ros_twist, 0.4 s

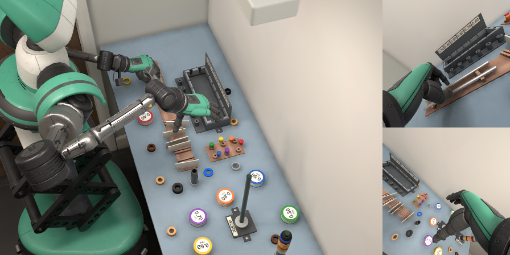R 345 -393 364, 0 0 -100, 100 0 0, 96, tips 15 -12 123, 21 106 124, 4 106 125, -13 107 122, -28 104 102. L 419 65 52, 36 -7 -93, -91 17 -37, 4, tips 16 -32 124, 16 -58 125, 6 -43 74, -10 -40 66, -21 -39 59. Base. Camera -88 -1178 1540, 28 52 -80, 88 -48 0

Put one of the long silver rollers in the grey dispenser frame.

right_twist: {linear: {x: 0.000, y: 0.000, z: 0.000}, angular: {x: 0.00, y: 0.00, z: 0.00}}
right_gripper: {position: 0.096}
right_thumb: {thumb_x: 0.000, thumb_y: 0.000, thumb_z: 0.000}
right_index: {index_x: 0.000, index_y: 0.000, index_z: 0.000}
right_middle: {middle_x: 0.000, middle_y: 0.000, middle_z: 0.000}
right_ring: {ring_x: 0.000, ring_y: 0.000, ring_z: 0.000}
right_little: {little_x: 0.000, little_y: 0.000, little_z: 0.000}
left_twist: {linear: {x: 0.000, y: 0.001, z: -0.005}, angular: {x: -0.01, y: -0.01, z: 0.00}}
left_gripper: {position: 0.007}
left_thumb: {thumb_x: 0.000, thumb_y: -0.004, thumb_z: 0.000}
left_index: {index_x: 0.000, index_y: 0.000, index_z: 0.000}
left_middle: {middle_x: 0.000, middle_y: 0.000, middle_z: 0.000}
left_ring: {ring_x: 0.000, ring_y: 0.000, ring_z: 0.000}
left_little: {little_x: 0.000, little_y: 0.000, little_z: 0.000}
cmd_vel: {linear: {x: 0.000, y: 0.000}, angular: {z: 0.000}}
